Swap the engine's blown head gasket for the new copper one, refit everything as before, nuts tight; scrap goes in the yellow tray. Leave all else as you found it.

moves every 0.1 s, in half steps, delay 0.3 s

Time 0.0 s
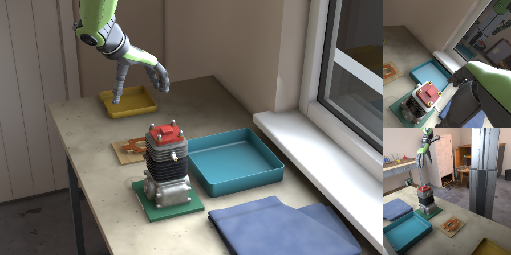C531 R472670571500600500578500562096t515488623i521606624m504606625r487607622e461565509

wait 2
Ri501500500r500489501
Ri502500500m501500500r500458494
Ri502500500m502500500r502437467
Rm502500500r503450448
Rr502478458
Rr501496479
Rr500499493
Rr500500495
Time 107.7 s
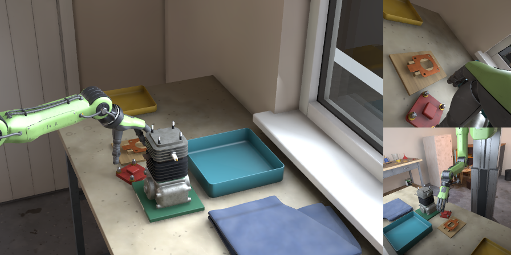C531 R462739614509599494567498574096t515488623i521604625m504606625r487606622e385684553

R510404506
R506394500501502502500
R507394488501506502500
R517400471499512502500
R532416450497520503500
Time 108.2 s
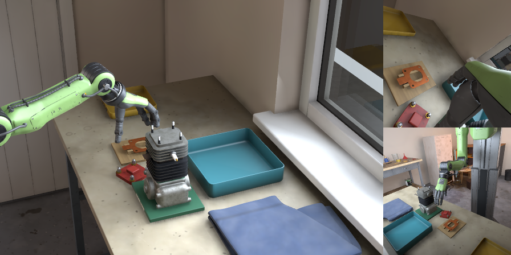C531 R464720615509599494567498574096t515488623i521604625m504606625r487607622e388684555

R553438434497530503500
R567460424496538501500
R574474420496540499500
R569496426498536499500
R560528436499532498500
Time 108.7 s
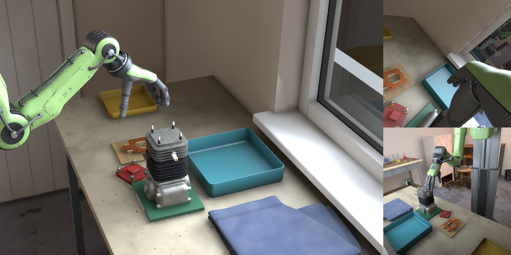C531 R473699604506599491580501561096t515488623i521604625m504606625r487607622e399683552

R540552456501522498500
R517564479502510499500
R502560493502502499500
R498546499502500499500
R498530499
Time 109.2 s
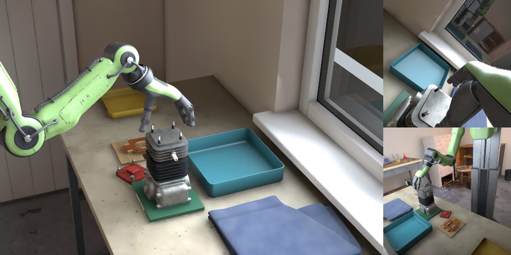C531 R487704588504599490593500537096t515488623i521604625m504606625r487607622e410679540

hold
hold
Ri500502499
hold
Rt500510502i500494501m500492500r500492500
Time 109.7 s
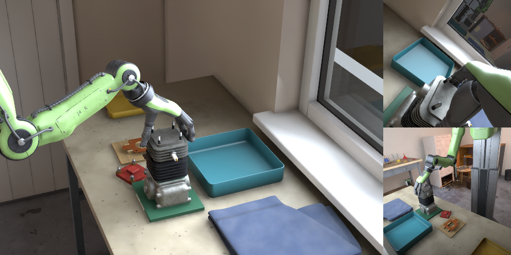C531 R487713588503600491593500537096t515488623i521604625m504606625r487607622e407680538

R500500500500500500500t500512501i501500500m500488500r500488500
Rt500507501i500501500m500489500r500489500
Rt501508503i500499500m500502500r500499500
Rt501510504i500496501m500504500
Rt501510503m500502500
Rt501511502i500495501m500498500r501497500
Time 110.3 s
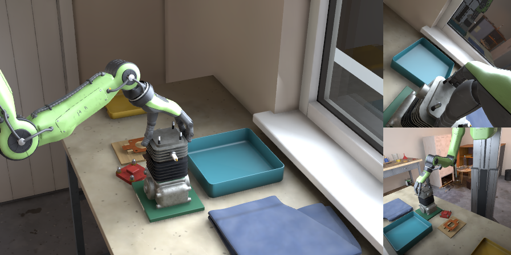C531 R487712588503600491593500537095t514491622i521603625m504598625r487598621e407680538

Ri500494501
Rt500511501i500493501m500497500r500496501
R501492502t500513501i500493501m500497500r500495501
R501480502498500501500t500515502i499493502
R502466501t499516501i499491501m500495500
R501458502t498517501i500490502
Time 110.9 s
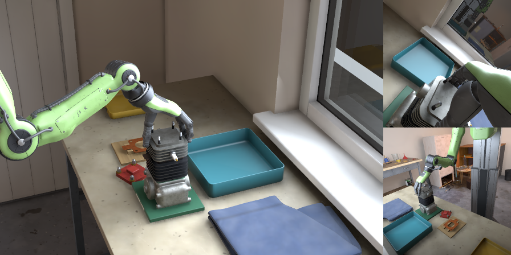C531 R487713588503600491593500537089t515496625i521599626m504599625r488599622e407680538

R499458502499502498500t498519501
R501456502t499520501i500489501m500495500
R500468500t501512499i500493500m500495500
R502470499498502501500t502510499i500493499m500494500r500499500
R499476498501504502500t500484499i500506498m500501500r500500499
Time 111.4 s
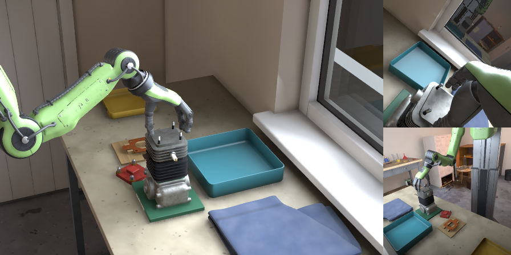C531 R487704588504599490593500536066t514511626i521591627m504595625r488594622e409680538

hold
R498498501500500500500i500508499
hold
hold
R500502500t500493500i500506500m500506500r500506500
